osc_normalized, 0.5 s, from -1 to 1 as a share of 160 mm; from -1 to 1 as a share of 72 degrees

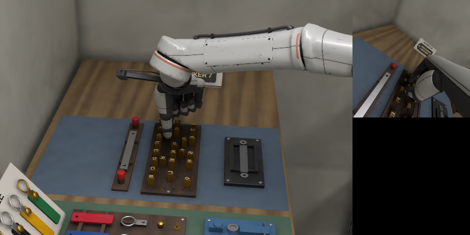R 671 -170 40, 2 -3 -100, 31 -95 3, 6, tips 21 46 177, 22 86 178, 9 62 106, -14 57 94, -31 56 84. Base. Camera 170 947 799, 34 -79 -51, -91 -41 3

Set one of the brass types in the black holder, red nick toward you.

[0.000, 0.002, -0.011, 0.000, 0.000, 0.000, 1.00, 0.001, 0.057, 0.003, 0.010, -0.056, 0.006, 0.000, 0.000, 0.000, 0.000, 0.000, 0.000, 0.000, 0.000, 0.000, 0.000, 0.000, 0.000]
